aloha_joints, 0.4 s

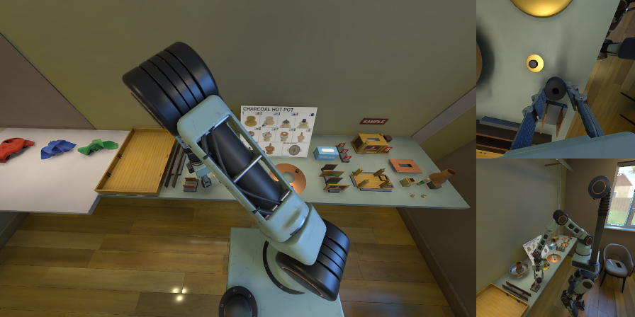R joints -58 46 -16 111 27 27 80, 352 319 790, 0 1 -100, -85 -52 0, 47. Torso joints 366. Base. Camera -7 139 1493, 58 3 -81, 5 -100 0
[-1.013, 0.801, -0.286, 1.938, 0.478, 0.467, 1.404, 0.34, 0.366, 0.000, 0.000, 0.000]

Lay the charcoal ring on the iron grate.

[-1.029, 0.751, -0.312, 1.951, 0.458, 0.506, 1.416, 0.30, 0.367, 0.000, 0.000, 0.000]
